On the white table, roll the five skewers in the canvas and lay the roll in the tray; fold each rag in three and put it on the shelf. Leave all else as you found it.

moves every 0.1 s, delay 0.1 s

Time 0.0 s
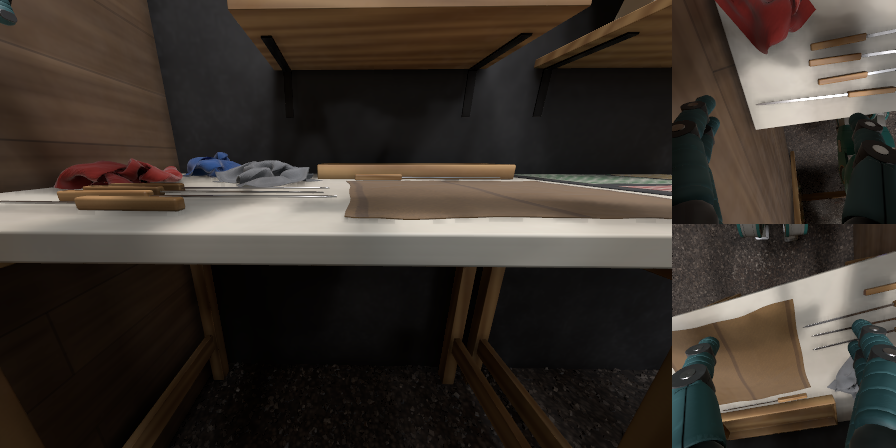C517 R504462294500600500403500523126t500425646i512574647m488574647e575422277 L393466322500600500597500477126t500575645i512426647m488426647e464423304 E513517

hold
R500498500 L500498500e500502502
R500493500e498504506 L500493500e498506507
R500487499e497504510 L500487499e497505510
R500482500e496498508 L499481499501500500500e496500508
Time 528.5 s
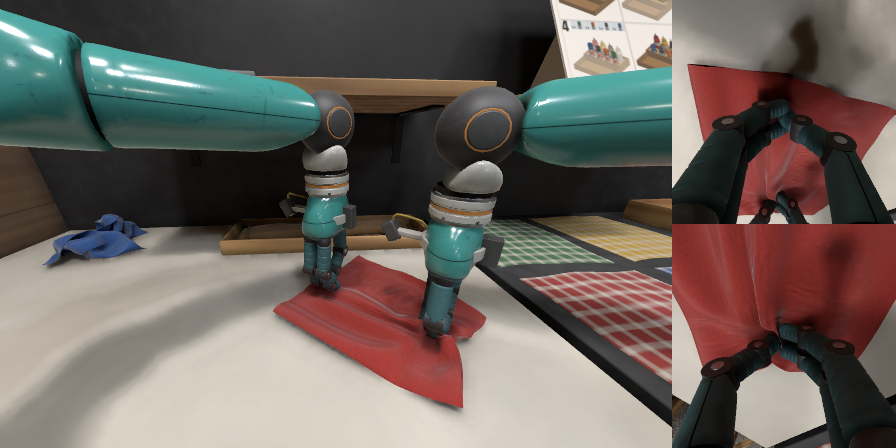C522 R531560307499600500551501586000t500489645i512503647m488502646e601494280 L497557327501600501550498586000t500504644i512498645m488498645e437492282 E495522

Lt500501499i500499500m500498500
Lt500500499
Lm500499500
Lm500498501
L501499501500501500500t500506501i500493501m500492502
L501497501501502500500t500518502i500483502m500482503
L502496501501502500500t500523501i500481501m500480501
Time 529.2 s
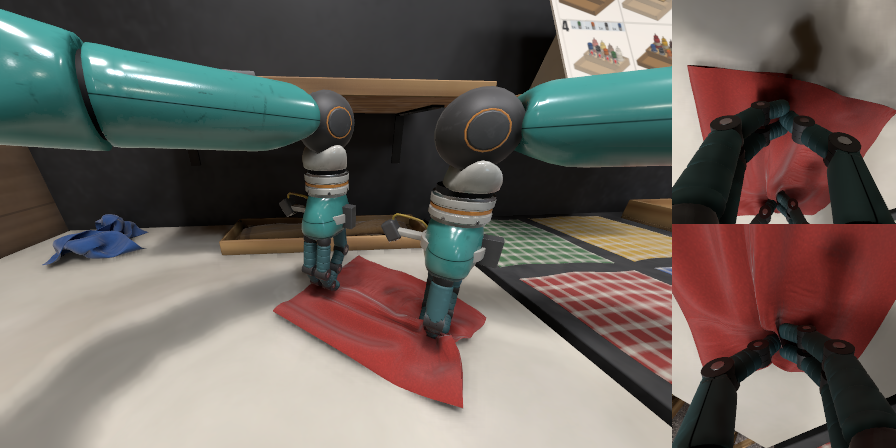C522 R531560307499600500551501586000t500489645i512503647m488502646e601494280 L497557327501600502552498585009t500514645i512488647m488488647e436491282 E495522

L501497502501502499500t500520500i500479500m500479500
L502498502500502499500i500487500m500487500
L502499502500502500500t500505500
L503500502500502500500
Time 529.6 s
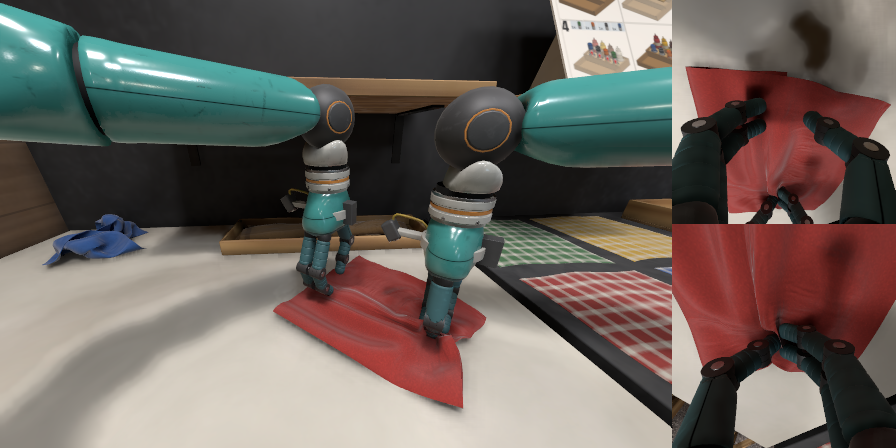C522 R531560307499600500551501586000t500489645i512503647m488502646e601494280 L498556328502600503554497584040t500529645i512473647m488473647e437491282 E495522

L502501502500503500500
L502501503500503500500
L502501503500502500500t500499501m500501500
L503501502500502500500
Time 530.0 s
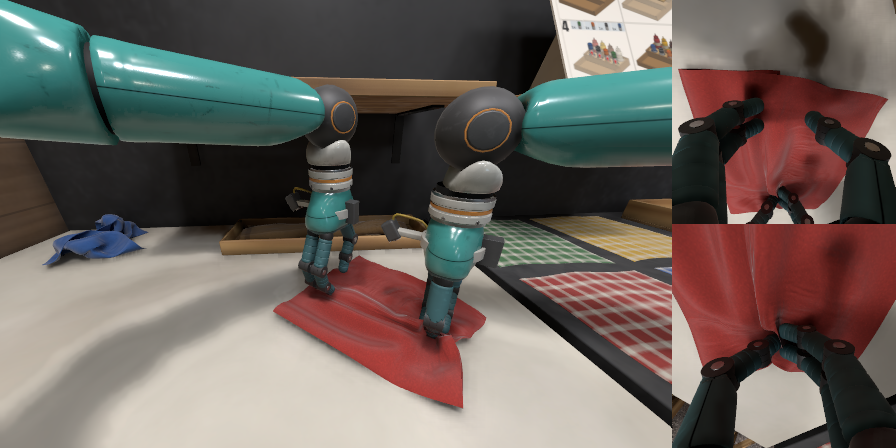C522 R531560307499600500551501586000t500489645i512503647m488502646e601494280 L499556329502600502558497582040t500529646i512473647m488472647e439491282 E495522

L503501502500502500500t500499500
hold
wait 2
L500501501
L500503501499500501500
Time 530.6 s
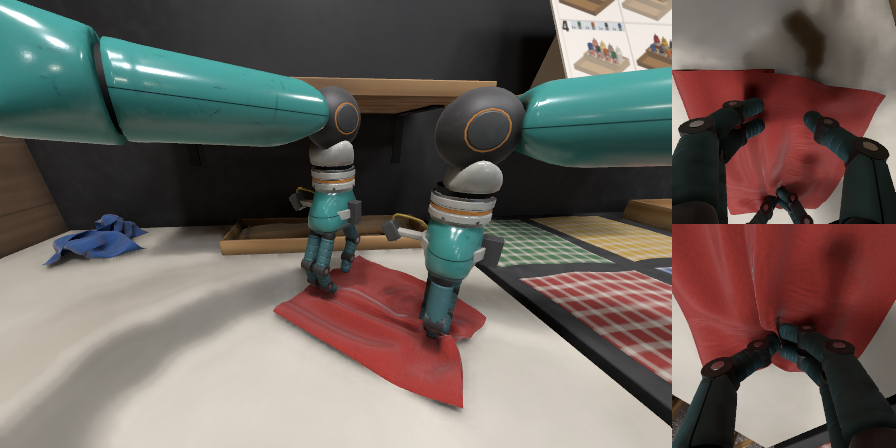C522 R531560307499600500551501586000t500489645i512503647m488502646e601494280 L500556330502600502559497581039t500528645i512473647m488473647e440491282 E495522

L501506501497500502500
L501507502497500503500
L501507501497501502500
L500507501498500501500
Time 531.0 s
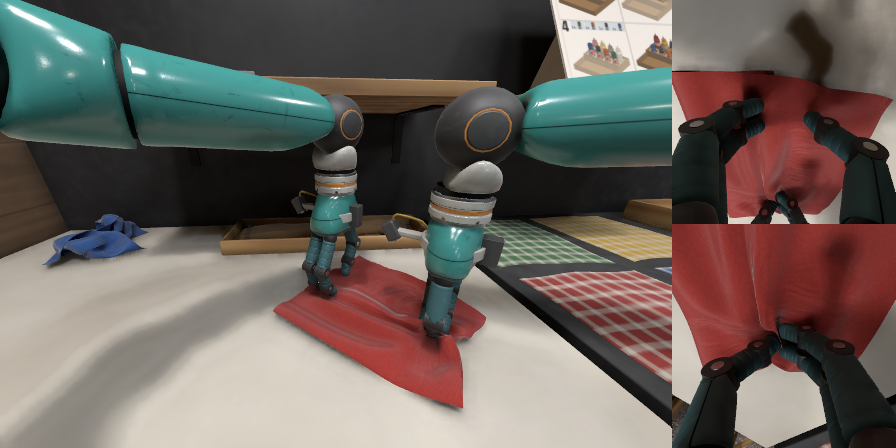C522 R531560307499600500551501586000t500489645i512503647m488502646e601494280 L500559330499600499559502581039t500528645i512473647m488473647e445491282 E495522

L500506501499500501500
L500505500i500501500
L500505500
hold
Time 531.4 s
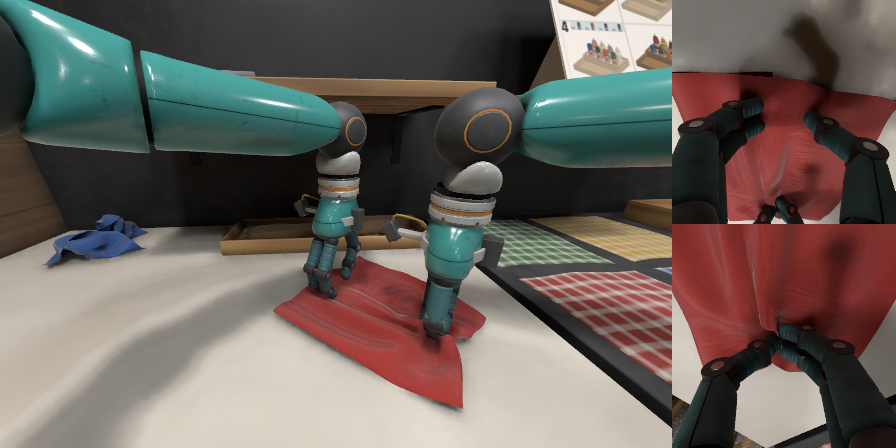C522 R531560307499600500551501586000t500489645i512503647m488502646e601494280 L500560330498600497559503581039t500528645i512472647m488473647e446491282 E495522

hold
Lt500496500i500505500m500505500
hold
Lt500496500i500505500m500505500
Lt500496500i500505500m500505500
Lt500496500i500505500m500505500
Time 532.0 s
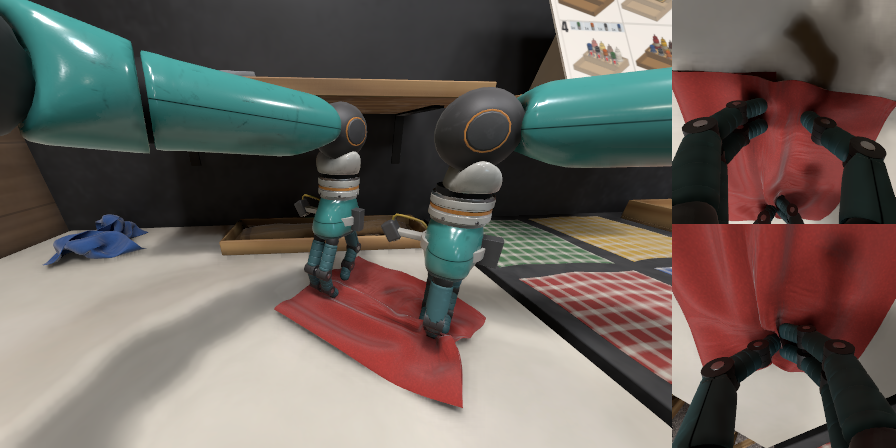C522 R531560307499600500551501586000t500489645i512503647m488502646e601494280 L500560330498600497559503581031t500524645i512477646m488477647e446491282 E495522

Lt500496500m500505500
Lt500496500i500504500m500505500
Lt500496500i500504500m500504500
Li500504500m500504500
Lt500496501i500504501m500504501
Lm500504501
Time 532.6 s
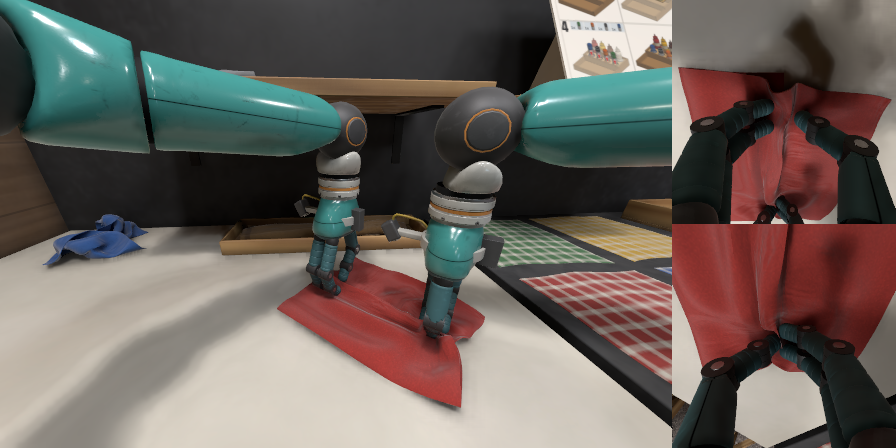C522 R531560307499600500551501586000t500489645i512503647m488502646e601494280 L500560330498600497559503581018t500518645i512483646m488483646e446491282 E495522

Lt500496500i500504500m500504500
Lt500495500i500505500m500505500
Lt500495500i500505500m500505500
Lt500495500i500504500m500505500
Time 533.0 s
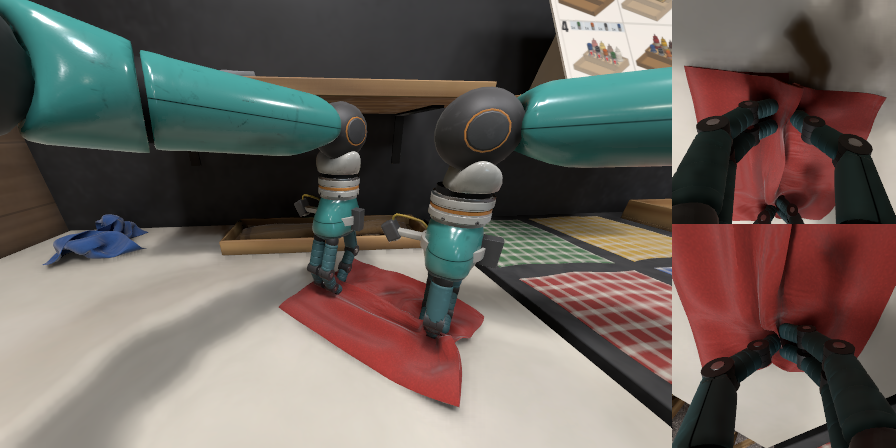C522 R531560307499600500551501586000t500489645i512503647m488502646e601494280 L500560330498600497559503581007t500512645i512489646m488489646e446491282 E495522

Lt500495500i500504500m500505500
Lt500495500i500504500m500504500
Lt500495500m500504501
Lt500494500i500504501m500499501
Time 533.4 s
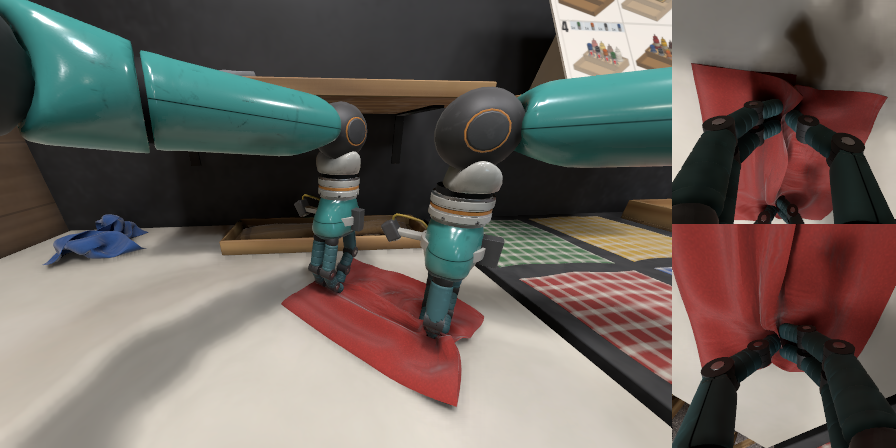C522 R531560307499600500551501586000t500489645i512503647m488502646e601494280 L500559330498600497559503580001t500509647i512491647m488491647e446491282 E495522

Lt500494499i500504500m500499500
Lt500498499i500505500
Lt500492496i500505498m500506498
Lt500483491i500512494m500513495
Lt500475485i500518491m500520491
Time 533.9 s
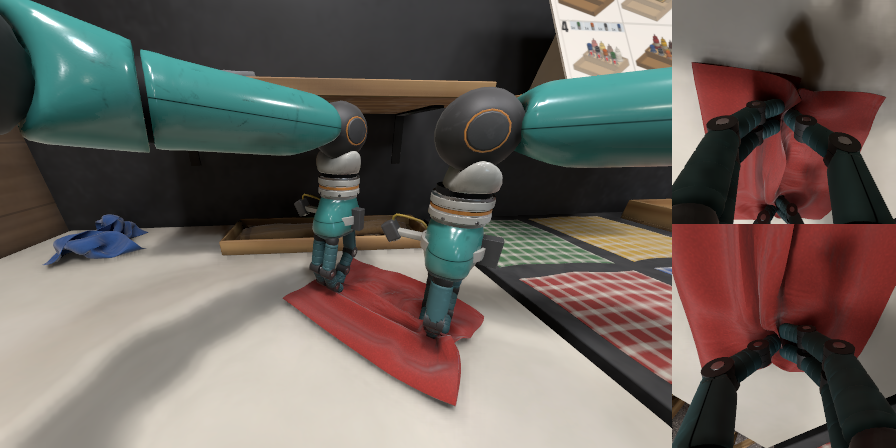C522 R531560307499600500551501586000t500489645i512503647m488502646e601494280 L500559330498600497559503581000t500508646i512493647m488490647e446491282 E495522

Lt500473484i500519490m500521490
hold
hold
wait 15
R501500498501500499500 L499502498501499499500
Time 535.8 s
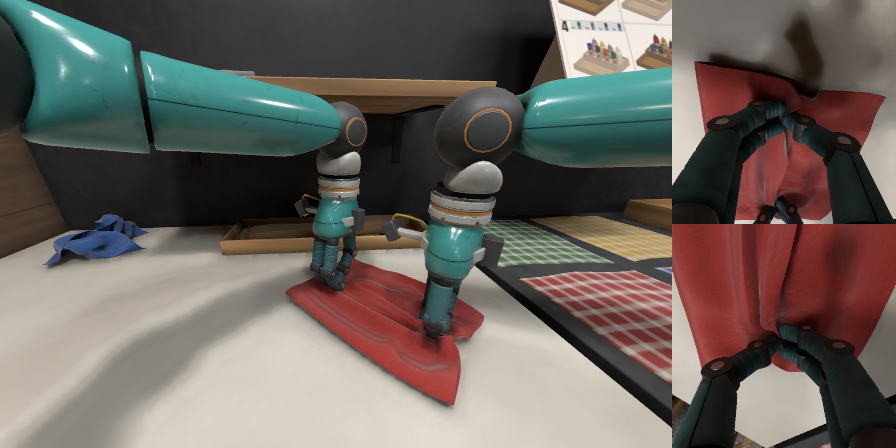C522 R531560307499600500551501586000t500489645i512503647m488502646e601494280 L500560330498600497559503581000t500506645i512494646m488493646e446491282 E495522

R501497497503501497500 L498498495503497498500
R502491497506501496500 L496492491507495496500e469497500
R502486496508501495500m500482490 L496486487510493494500
R502483497508497495500 L496483485509491494500
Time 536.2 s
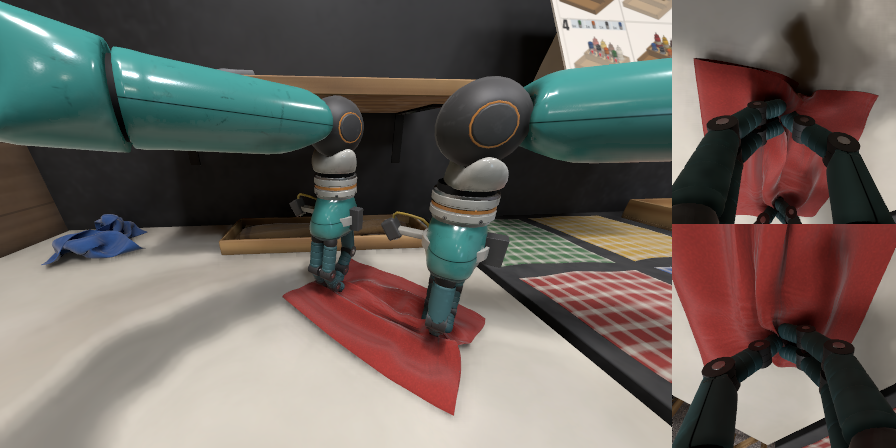C522 R532557306504600506551493585000t500491645i512502646m488502646e601492280 L499557328502600505555494584000t500506645i512494646m488494646e434490282 E495522

R502483498508491496500 L497482485508489494500
R503483500508489496500 L497482487508489495500
R503483500508489496500 L497482486508489496500
R502481501508489496500t500523487 L497482487507488497500
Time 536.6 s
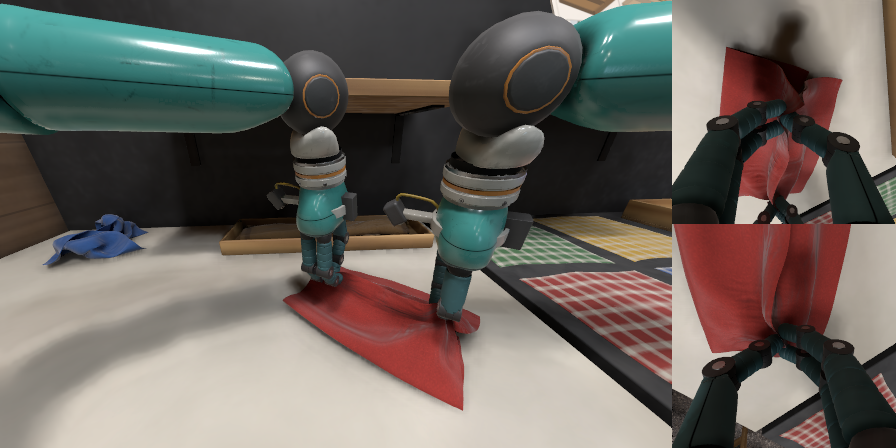C522 R534548306509597522538477590000t500491645i512502646m488501646e603487281 L498548321509597522537476590000t500505645i512494646m488494646e423489280 E495522

R502481502508488496500 L497481488507488497500
R502480505508488497500 L498480490508489497500
R502479506507489499500 L499479492507489498500
R501478507507490499500 L499479494506489499500
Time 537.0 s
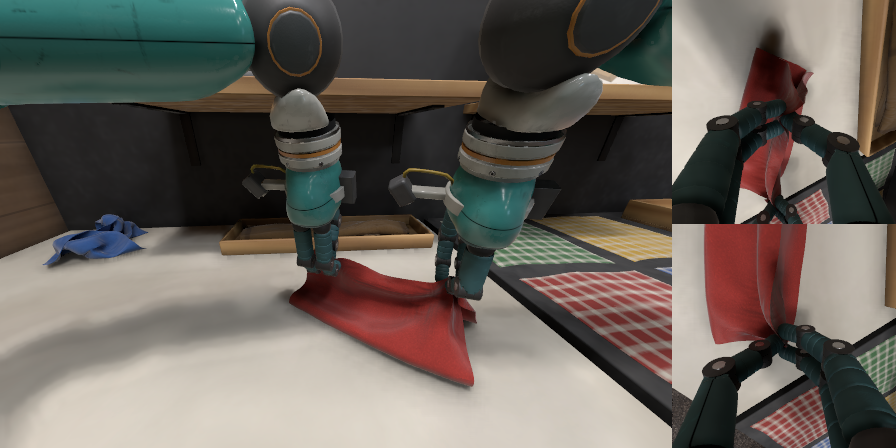C522 R534538308507593535521464591000t500491645i512502646m488501646e605481280 L497538317508593535520465591000t500505645i512494646m488494646e419486280 E495522

R502478508507490499500 L500478494506490500500
R501478508506490499500 L500478494507490500500
R501477508506490499500e508483496 L500478495507489499500
R501478508507490499500e508483495 L499478496506490499500
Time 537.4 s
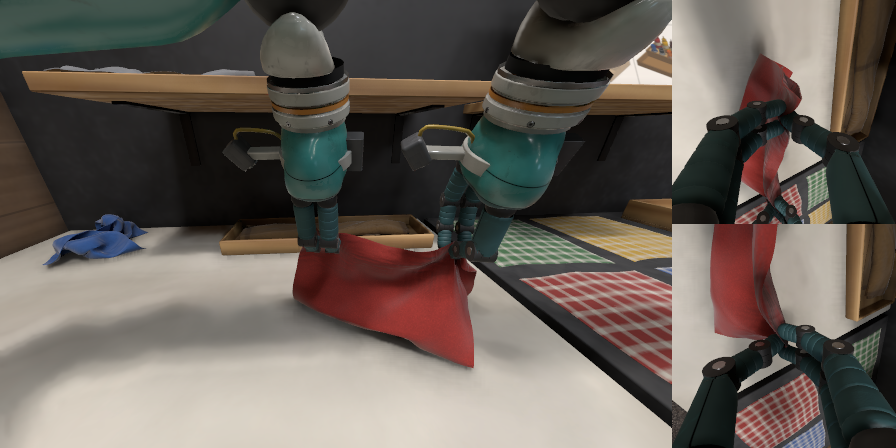C522 R535528312502589545506455589000t500491645i512502646m488501646e608475279 L496528315502589545505455589000t500505645i512494646m488494646e420482281 E495522

R501478508507491499500 L499477497506491499500
R500477509507494500500 L500477500506494500500
R500478509506496500500 L500478503506497501500
R499477508506497500500 L499477505506498501500
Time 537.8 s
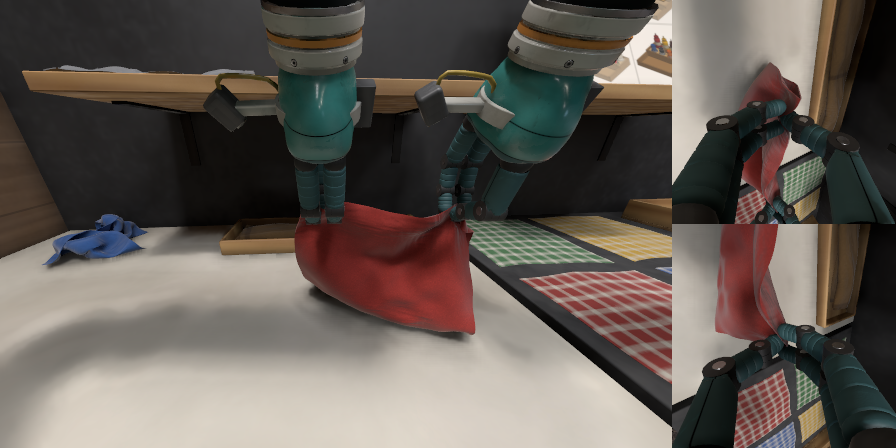C522 R535518316498584554497446584000t500491645i512502646m488501646e611469277 L496518315498584554497446584000t500505645i512494646m488494646e423477282 E495522

R499477508506498500500 L499477505506498500500
R499477508506499500500 L499477505506498500500
R500478508506498501500 L500478506506498501500e503479501
R500478509506498501500 L500477506506498501500e503472500
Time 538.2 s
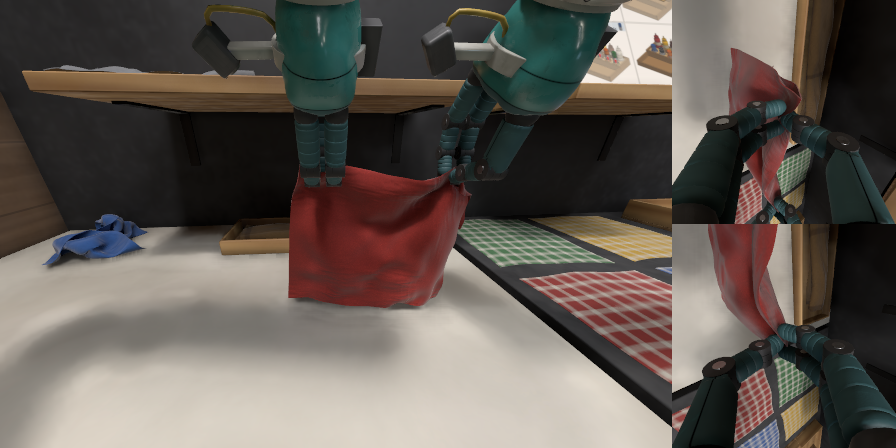C522 R534507320496579561495438579000t500491645i512502646m488501646e612465276 L495507317496579561495439579000t500505645i512494646m488494646e424470282 E495522

R500478508506498500500 L500478505506498500500e502477499
R499483506504499500500 L500483504504498500500
R499489504503499500500 L499490503502499500500
L500496502501500500500
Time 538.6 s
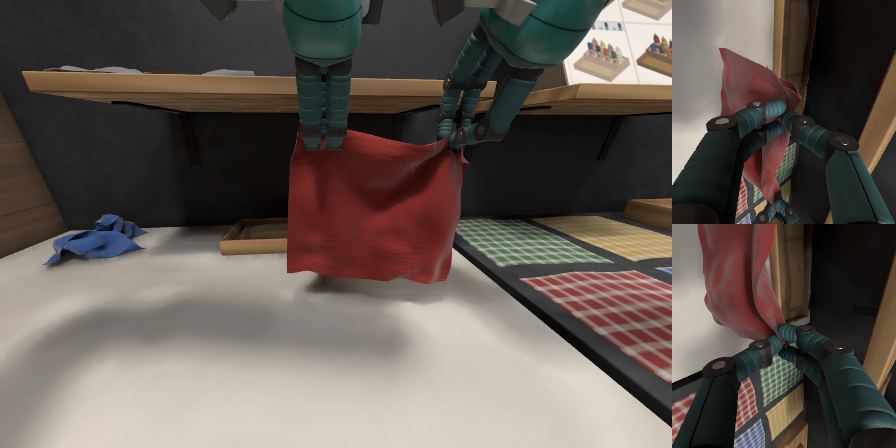C522 R534500323494575566493434575000t500491645i512502646m488501646e612462275 L495500319494575566493434575000t500505645i512494646m488494646e424463282 E495522

hold
R500500500 L500500500
hold
hold
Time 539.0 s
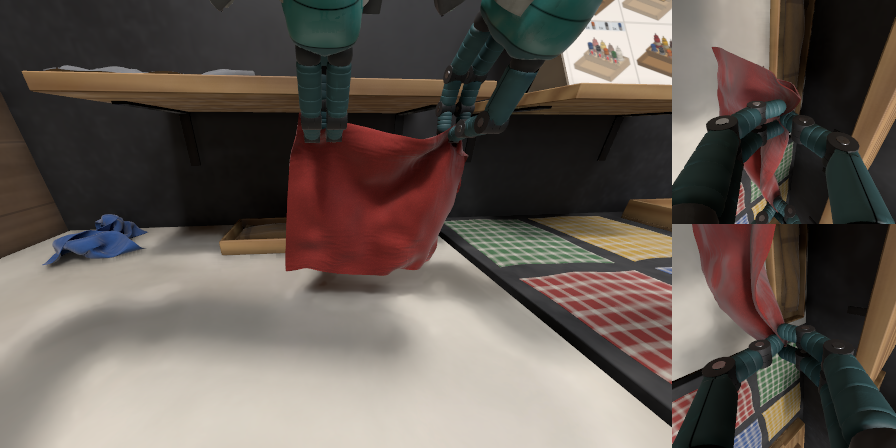C522 R534499323494574567493433574000t500491645i512502646m488501646e612462275 L495499319494575566493433574000t500505645i512494646m488494646e424462282 E495522

hold
hold
hold
hold
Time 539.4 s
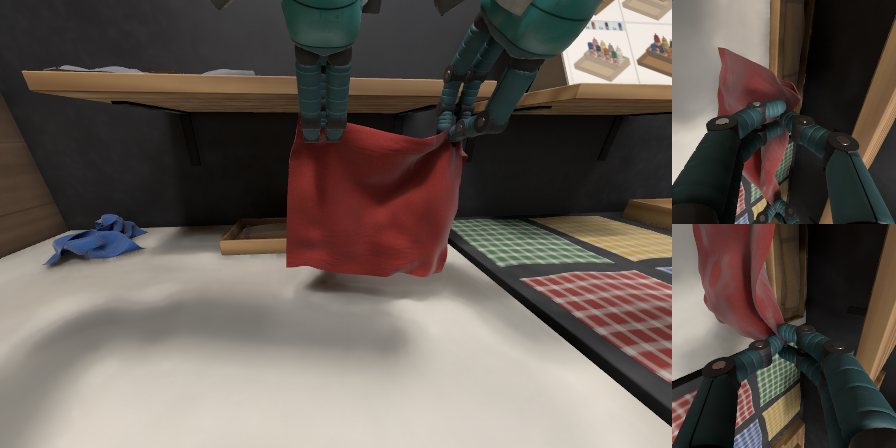C522 R534499323494574567493433574000t500491645i512502646m488501646e612462275 L495499319494575566493433574000t500505645i512494646m488494646e424462282 E495522

hold
hold
hold
hold
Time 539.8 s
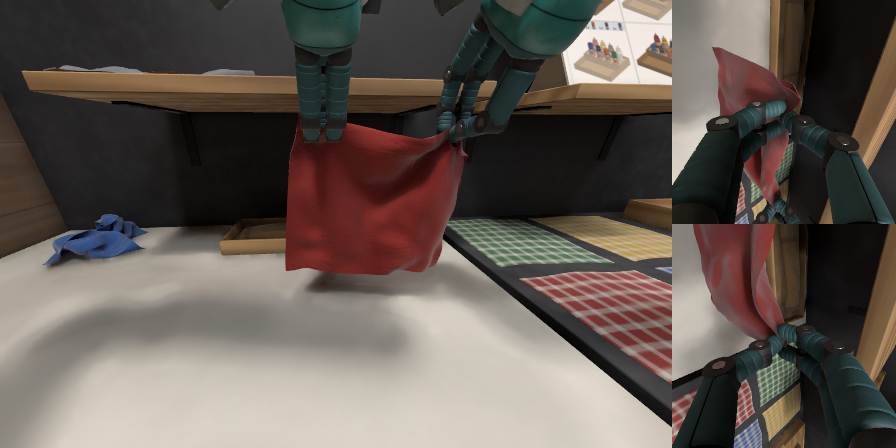C522 R534499323494574567493433574000t500491645i512502646m488501646e612462275 L495499320494575566493434574000t500505645i512494646m488494646e424463282 E495522

hold
hold
hold
hold
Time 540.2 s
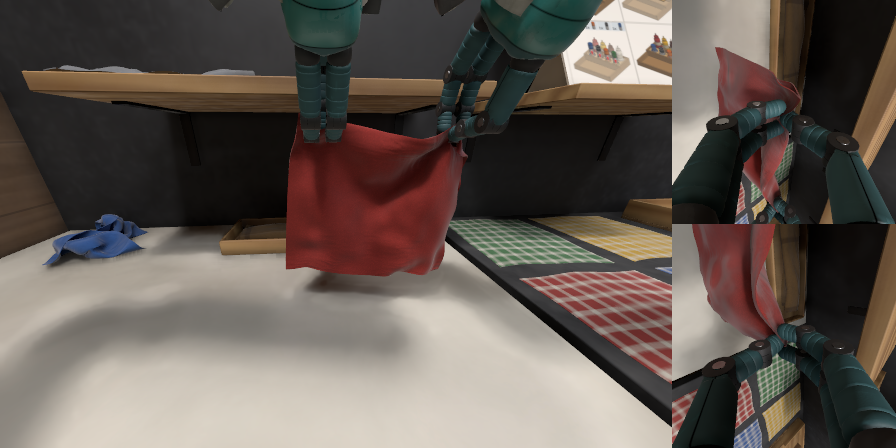C522 R534499323494574567493433574000t500491645i512502646m488501646e612462275 L495499320494575566493434574000t500505645i512494646m488494646e424463282 E495522

hold
hold
hold
hold
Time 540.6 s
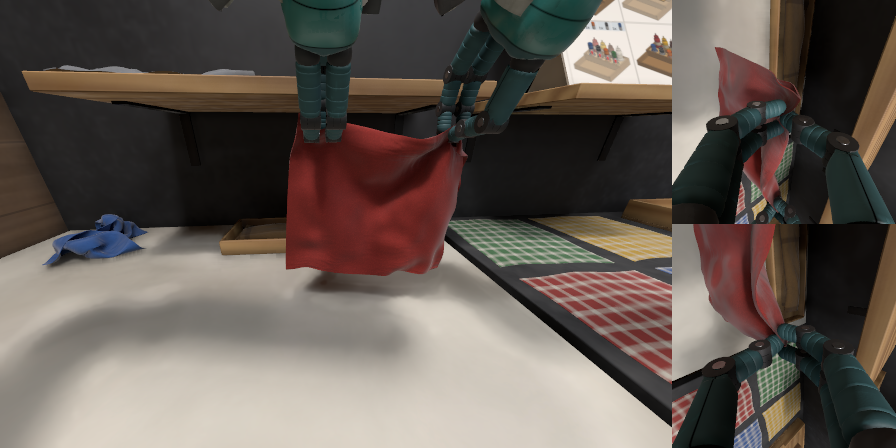C522 R534499323494574567493433574000t500491645i512502646m488501646e612462275 L495499320494575566493434574000t500505645i512494646m488494646e424463282 E495522

hold
R500494501 L500494500501500500500
R500488501501500500500 L500488501502500500500
R500478502503500501500 L499478503503500501500e500476497
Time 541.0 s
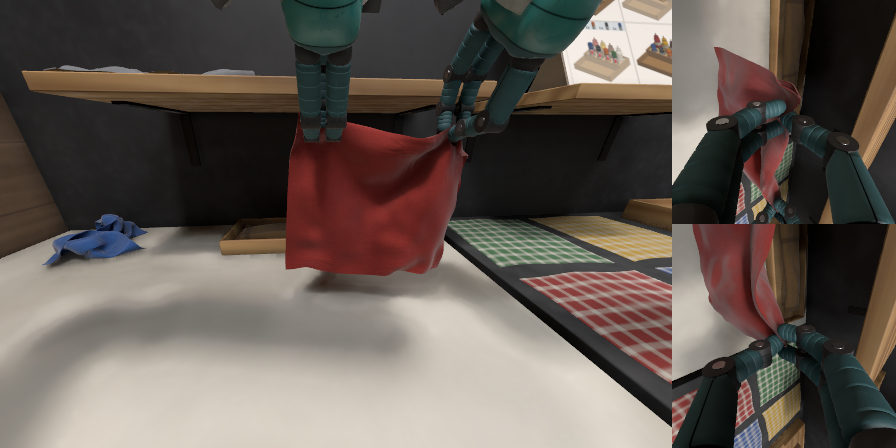C522 R534497323494574567493433573000t500491645i512502646m488501646e612461275 L495497320494574567493432573000t500505645i512494646m488494646e424461282 E495522

R500471504505500501500 L499471504504499501500e500469495
R501468504505500500500 L499468503505500500500e500475495
R500468504505500500500 L499468504505500500500
R500470504504500500500e499485497 L499469504504500500500
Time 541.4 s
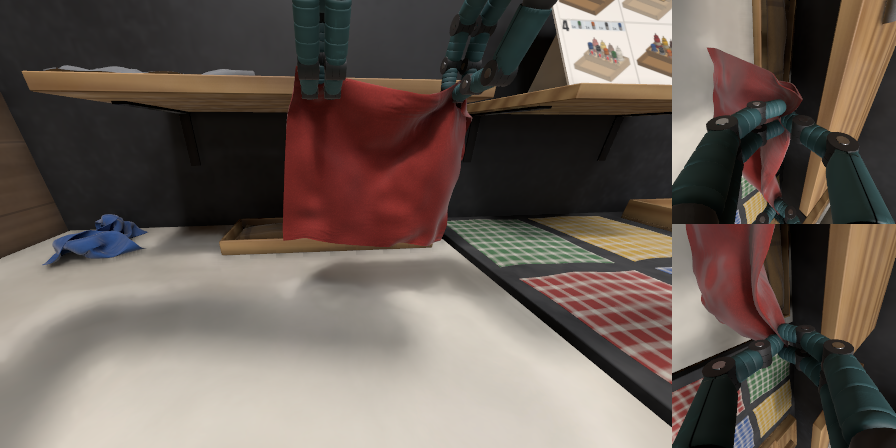C522 R534484325493569572493427569000t500491645i512502646m488501646e612455274 L495484321493569572494428569000t500504645i512494646m488494646e424450280 E495522

R500467504504500501500 L499467504504500500500
R500467503505500501500 L499467503505500501500e501479493
R500469503505500500500 L499469503504500501500e501473491
R500468502504500500500 L500468502504500500500e501474490
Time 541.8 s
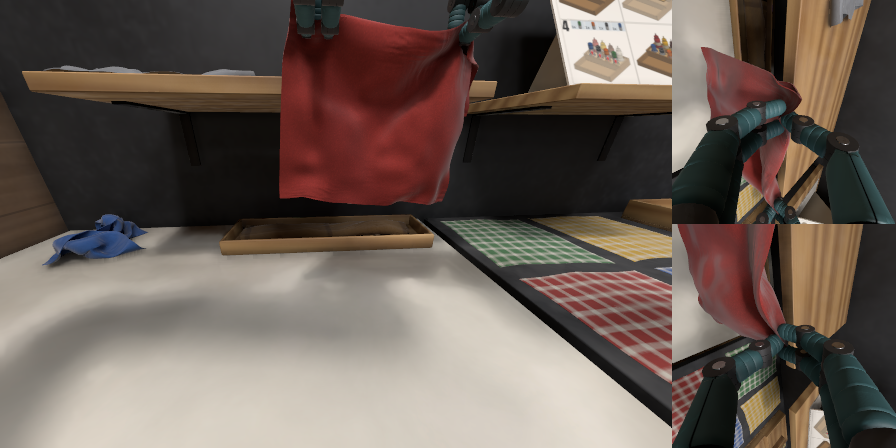C522 R534469327493564577494423563000t500491645i512502646m488501646e611449273 L495469323493564576494423564000t500504645i512494646m488494646e424440277 E495522

R500468502504500500500 L500468502504500500500
R500467502505500500500 L500467502505500500500
R500469501504500501500 L499468502504500501500
R500468501504500501500 L499467502504500501500
